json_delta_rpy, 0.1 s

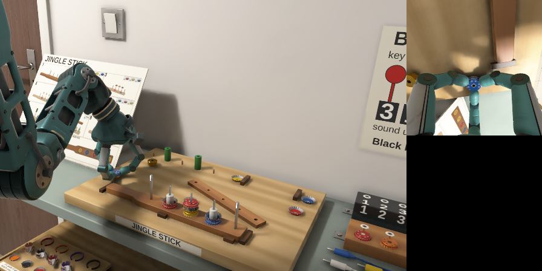R 438 102 31, 0 1 -100, -77 64 0, 22, tips 0 -20 135, 17 10 136, -17 10 136. Base. Camera -133 -460 414, 82 46 -33, 50 -86 5

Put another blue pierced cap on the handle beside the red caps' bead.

{"arm": {"position": {"x": -0.1, "y": 0.0, "z": 2.3}, "grip": 0.05, "thumb": {"thumb_x": 0.0, "thumb_y": 0.1, "thumb_z": -1.0}}}
